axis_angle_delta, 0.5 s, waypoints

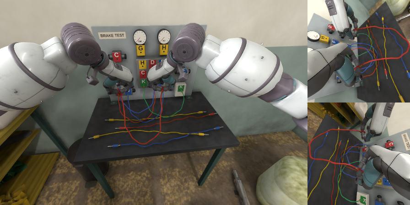R 744 -67 246, 34 -25 -91, 37 92 -12, 0, tips 23 43 133, 27 70 135, 9 56 79. L 729 133 249, 30 30 -91, -50 86 12, 0, tips 24 -43 133, 27 -71 136, 9 -56 79. Base. Head -3 38. Camera 254 -4 556, 79 -3 -62, -4 -100 0

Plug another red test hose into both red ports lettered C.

right position: 9.0 5.7 -3.0; rotation: 0.12 0.10 0.99 13.8; gripper: 0.0; thumb: 0.2 0.9 -0.4; index: 0.2 -0.9 -0.5; middle: 0.0 0.0 0.0
left position: 9.4 2.0 3.8; rotation: -0.28 -0.01 -0.96 15.6; thumb: 0.1 -0.9 -0.4; index: 0.2 0.9 -0.5; middle: 0.0 0.1 0.0
base: 0.0 0.0 0.0
